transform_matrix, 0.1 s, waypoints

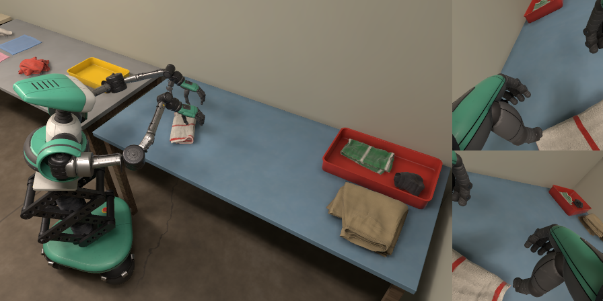R 692 47 135, 12 9 -99, 98 -15 11, 58, tips 15 10 124, 21 83 125, 4 83 125, -13 84 122, -28 85 109. L 729 215 131, 7 -12 -99, -96 25 -10, 58, tips 15 -10 125, 21 -83 126, 4 -83 125, -12 -84 122, -28 -86 109. Base. Camera 537 -1420 1296, 16 71 -68, 97 -24 -3
right matrix: 0.141 0.983 0.120 0.692 0.985 -0.152 0.085 0.047 0.102 0.106 -0.989 0.135; gripper: 0.058; thumb: 0.015 0.010 0.124; index: 0.021 0.083 0.125; middle: 0.004 0.083 0.125; ring: -0.013 0.084 0.122; little: -0.028 0.085 0.109
left matrix: -0.262 -0.962 0.075 0.729 -0.960 0.252 -0.120 0.215 0.097 -0.103 -0.990 0.131; gripper: 0.058; thumb: 0.015 -0.010 0.125; index: 0.021 -0.083 0.126; middle: 0.004 -0.083 0.125; ring: -0.012 -0.084 0.122; little: -0.028 -0.086 0.109
base: 0.000 0.000 0.000

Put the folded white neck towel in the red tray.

right matrix: 0.133 0.984 0.123 0.693 0.986 -0.143 0.082 0.047 0.098 0.110 -0.989 0.135; middle: 0.004 0.084 0.125; little: -0.028 0.086 0.109
left matrix: -0.259 -0.962 0.084 0.730 -0.961 0.247 -0.123 0.214 0.097 -0.112 -0.989 0.131; thumb: 0.015 -0.011 0.125; middle: 0.004 -0.083 0.126
base: -0.006 0.012 -0.008
